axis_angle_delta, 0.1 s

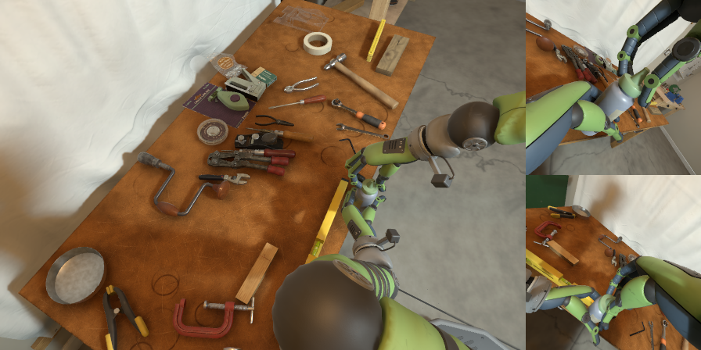R 585 257 217, 1 -1 -100, 59 81 0, 33, tips 13 16 147, 24 65 144, 6 63 143. L 589 215 121, 50 -79 -35, -82 -56 9, 14, tips 13 -30 148, 22 -62 142, 6 -56 141. Camera 286 574 862, 52 -12 -85, -27 -96 -3

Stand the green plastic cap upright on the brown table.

right position: 0.0 -0.1 0.0; rotation: 0.03 0.03 1.00 24.0; gripper: 1.8; thumb: 0.4 2.2 0.0; index: -0.3 -1.7 -0.6; middle: 0.0 -0.8 -0.3
left position: 0.1 0.0 0.1; rotation: 0.53 0.67 -0.53 0.8; gripper: 0.0; thumb: 0.7 -3.2 -0.6; index: -0.1 1.7 -0.4; middle: 0.0 0.5 -0.2
